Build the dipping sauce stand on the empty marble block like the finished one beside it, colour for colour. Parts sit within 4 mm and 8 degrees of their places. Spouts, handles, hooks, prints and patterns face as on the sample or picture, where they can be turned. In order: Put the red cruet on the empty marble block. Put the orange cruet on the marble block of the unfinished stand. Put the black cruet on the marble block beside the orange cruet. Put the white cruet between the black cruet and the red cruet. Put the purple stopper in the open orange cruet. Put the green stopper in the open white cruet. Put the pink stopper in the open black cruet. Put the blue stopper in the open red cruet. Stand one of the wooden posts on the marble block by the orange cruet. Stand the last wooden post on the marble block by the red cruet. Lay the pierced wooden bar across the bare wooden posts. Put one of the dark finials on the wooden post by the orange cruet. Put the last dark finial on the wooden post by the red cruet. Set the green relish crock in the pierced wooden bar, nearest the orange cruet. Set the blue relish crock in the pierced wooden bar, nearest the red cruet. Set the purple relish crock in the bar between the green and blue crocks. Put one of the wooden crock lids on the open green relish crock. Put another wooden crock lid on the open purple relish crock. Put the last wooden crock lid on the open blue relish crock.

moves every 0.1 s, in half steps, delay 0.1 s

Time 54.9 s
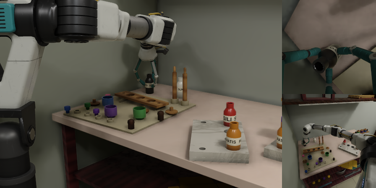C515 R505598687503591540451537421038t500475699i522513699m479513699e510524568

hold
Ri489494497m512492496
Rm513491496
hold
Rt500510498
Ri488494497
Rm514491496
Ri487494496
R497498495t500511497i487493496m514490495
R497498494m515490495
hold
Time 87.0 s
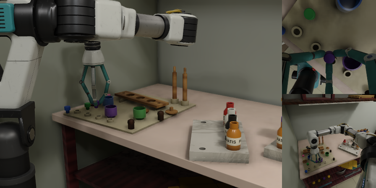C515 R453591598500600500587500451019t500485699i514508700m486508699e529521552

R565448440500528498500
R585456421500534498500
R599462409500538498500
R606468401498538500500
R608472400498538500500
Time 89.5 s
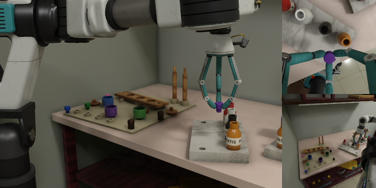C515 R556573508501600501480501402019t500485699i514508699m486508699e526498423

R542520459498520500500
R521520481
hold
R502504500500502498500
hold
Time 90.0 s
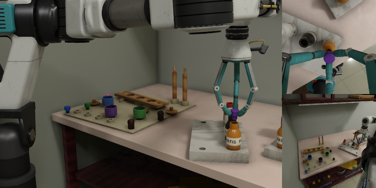C515 R562576503501600500471500404019t500485699i514508699m486508699e524499421

hold
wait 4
R495498503
hold
hold
hold
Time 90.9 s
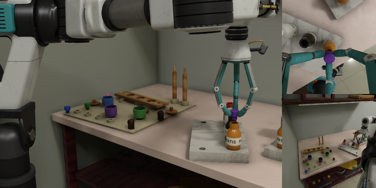C515 R562576503502600500471500404019t500485699i514508699m486508699e524499421

hold
R498500502
R498502502
R498506502500502502500
R498510502
R498512502
R498512502500500500500
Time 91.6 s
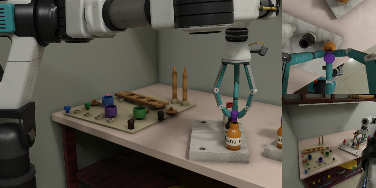C515 R562578503501600500470500405019t500485699i514508699m486508699e524499422

R498510502
R498512502
R498512502
R498516502i480487492m518491493
R498520502t500515495i478486490m520489492
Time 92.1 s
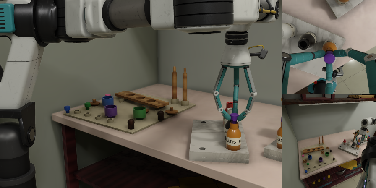C515 R562580503501600500470500404019t500485699i514508699m486508699e525499422

R498522502t500517494i476484489m522488491
R498524502t500518494i474484488m523487490
R500526500i475484489
R500528500t500519494i475485490e505514505
R500528500
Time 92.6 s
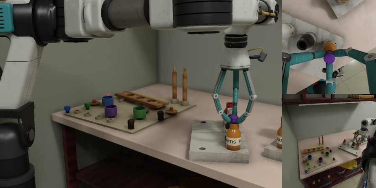C515 R562582503501600500470501405018t500485699i514508699m487508698e525499422

hold
hold
hold
R500512500
R500506500t500514495i481489493m517490494
R500504500t500505498i493496498m506496498
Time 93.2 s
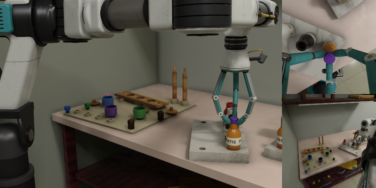C515 R562582503501600500470501404018t500485699i514508699m487508698e525500422

Rt500499500i501500500m500501500
Rt500499500i501500500m499501500
Rt500498500i502501500m499501500
Rt500498500m499501500
Rt500495500i504503500m497502500
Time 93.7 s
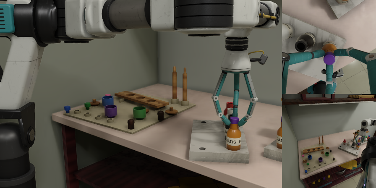C515 R562583503501600500470500404024t500483699i516509699m484510698e525500422

Rt500495501m495502501
hold
Rm498500501
R498494502t500499500
R498476502
R496456501
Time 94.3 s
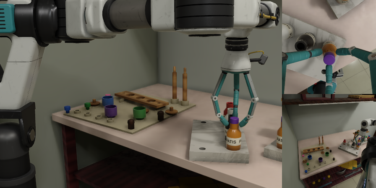C515 R562583503501600500470500404034t500477699i520512699m480512699e525500422

R494436503500494500500e501492504
R489428509500488500500e503492505
R477440521500484500500e509496509
R461458537500480500500e518498519
R435480562500476500500e530500532
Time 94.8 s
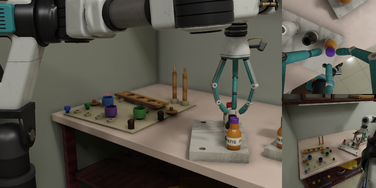C515 R561573504501600500475501403034t500477699i520512699m480511699e524498422

R416492583500472500500t500498500i502501500m498501500e544506548
R400502597500468500500
R393508603500464500500
R391512604500464502500
R391512604500464502500e567514600
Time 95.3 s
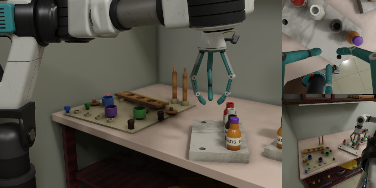C515 R546571519501600500493500400038t500475699i522513699m478512699e532498431

R391512604500464502500e568520610
R391514604500464502500
R391516604500464500500
R391516604500464500500
R389516604500464500500
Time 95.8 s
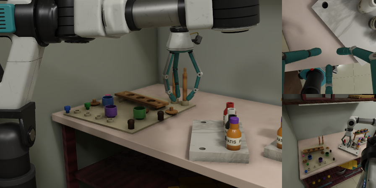C515 R523575541501600500520499402038t500475699i522513699m478512699e548502460

R389516604500464502500
R389518602502464502500
R391518602502464502500
R389518602502464500500
R391518602502464500500e488534664
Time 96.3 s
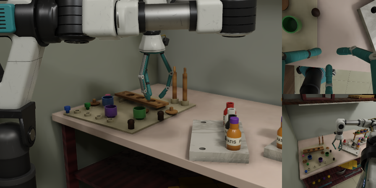C515 R502578562500600500543500410038t500475699i522513699m478512699e553510494

R391518602500464500500
R392518600500464500500
R392518600502464500500
R390518600502464500500
R390518600502464500500
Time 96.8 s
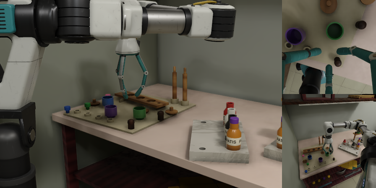C515 R483582580500600499562499422038t500475699i522513699m478512699e548515521

R390518600502464500500
R392520600502464500500
R392520600502464500500
R392520600502464502500
R394520601502466502500e408512599
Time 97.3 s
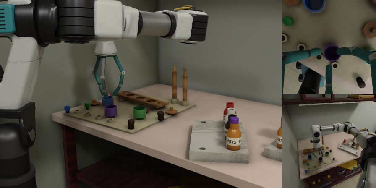C515 R460587602500600499581499441038t500475699i522513699m478512699e529521552

R398522597502468500500e409506589
R408522586502470500500
R429528563502474500500
R454530540502480500500
R477524519
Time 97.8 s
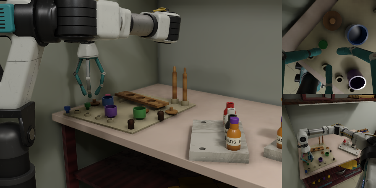C515 R444591619500600499591500458038t500475699i522513699m478512699e514522566

hold
hold
R496500497
hold
hold
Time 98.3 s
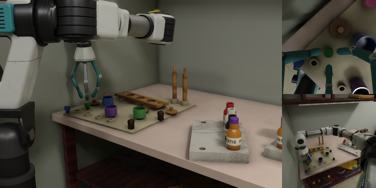C515 R441594621500600500593500462038t500475699i522513699m478512699e512523567

R498498498
hold
R499498496
R499498494
hold
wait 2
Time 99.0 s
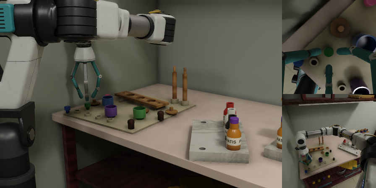C515 R441595621500600500593500462038t500475699i522513699m478512699e512523567

hold
R498512500
R498528500
R498540500
R498542500
R496530499
R496518497
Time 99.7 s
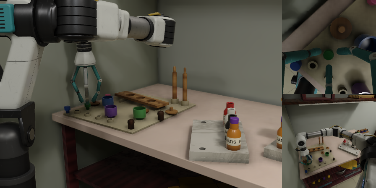C515 R441600621500600500593500462038t500475699i522513699m478512699e512525567

hold
Rt500502500i498499500m502499500
Rt500505500i496498500m504498500
Rm504498500
Rt500505500i496497500m504498500
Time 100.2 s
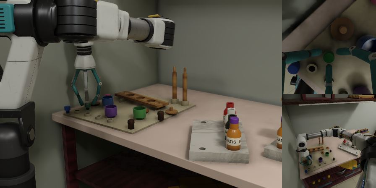C515 R441602621500600500593500462032t500478699i519512699m481511699e512527567

Rt500505500i497497500m504498500
Rt500505500i496497500m504498500
Rt500505500i496498500m504498500
Rt500501500i499500500m500499500
Rt500504498i495497498m506496498
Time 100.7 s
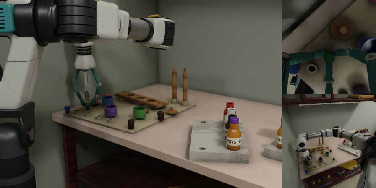C515 R441602621500600500593500462022t500484700i515509700m485509700e512527567

Rt500508497i490494496m511493496
Rt500511496i486492494m515492494
Ri487492495
hold
Rm513492495
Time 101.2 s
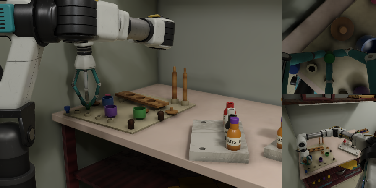C515 R441602621500600500593500462019t500485699i514508699m486509699e512527567

hold
hold
R498478498502502500500t500515495i480489492m520488492
R500458498502504500500t500517494i477488491m523487490
R507442493502508500500m523486490
R521440483500514500500t500517494
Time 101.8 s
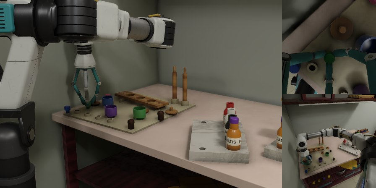C515 R441599621500600501592501461018t500486698i514508699m486508699e512525566

R545446466500518498500i477487490
R570454449498522498500
R594462434498526500500
R607466422498530500500
R616470417500532500500
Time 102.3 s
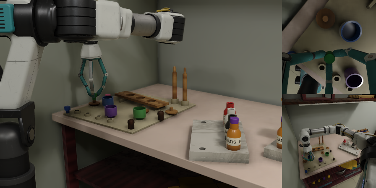C515 R450590614500600501587500451018t500486698i514508699m486508699e521521560

R619472413500532500500
R621474413498532500500
R621474413498532500500
R620476415498532498500
R621476413498530498500
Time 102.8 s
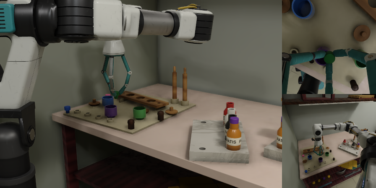C515 R477585597500600501573501432018t500486698i514508699m486508699e542517533

R621476413498530498500
R621478413500532498500
R619478413500532500500m524486489
R621478413500532500500
R621478413498532500500
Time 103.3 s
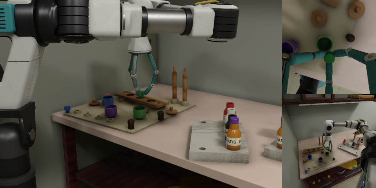C515 R501581581500600501557501418018t500486698i514508699m486508699e552512504

R621480413498532498500
R620480415498532498500
R620480415498532498500
R621478413500532498500e486474367
R621480413500532498500e479476374
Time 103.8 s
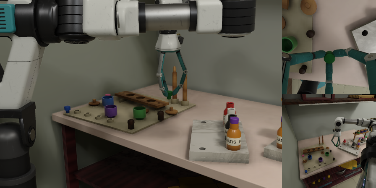C515 R523578566501600500540500408018t500486698i514508699m486508699e553507482

R621480413500530498500e475480384
R621482413500530500500
R621482413500532500500
R621482413500532500500
R614484419500530498500
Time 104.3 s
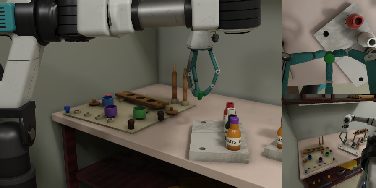C515 R549574548501600500518500402018t500486698i514508699m486508699e547502457

R603488427500526498500e476494442
R574504445500522498500
R547518464500516498500
R523518481498510498500
hold
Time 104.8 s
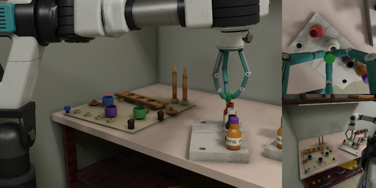C515 R566574537501600501502501400018t500486698i514508699m486508699e544501449

hold
hold
hold
R496498499502500500500
hold
R498502500t500516494i477488490
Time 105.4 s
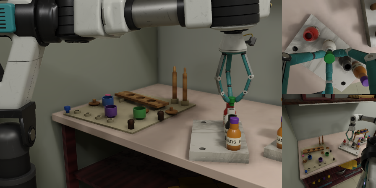C515 R567576536502600500500500400018t500486698i514508699m486508699e544501449

R498506500
R498510502
R498512500
R498512500
R498510500
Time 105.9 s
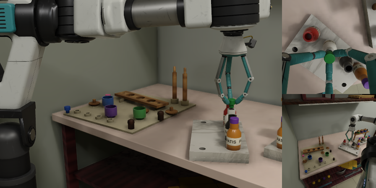C515 R567578536501600500500500400018t500486698i514508699m486508699e543501449

R498510500
R498512500
R498512500
R498516500
R498520500
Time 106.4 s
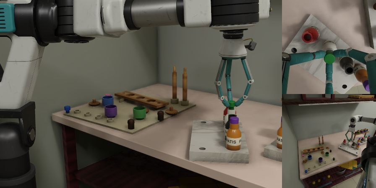C515 R567580536502600501500501400018t500486698i514508698m486508699e544501449

R498526500498500502500
R500526500
R500528500
R500530500t500517494i478487491m523486490
R500530500
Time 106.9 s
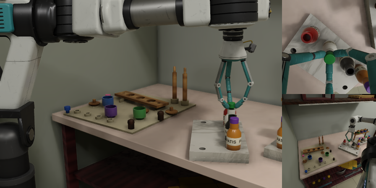C515 R567581536501600500500500400018t500486697i514508698m486509698e544501450

R500528498
hold
hold
R498520500500500500500
hold
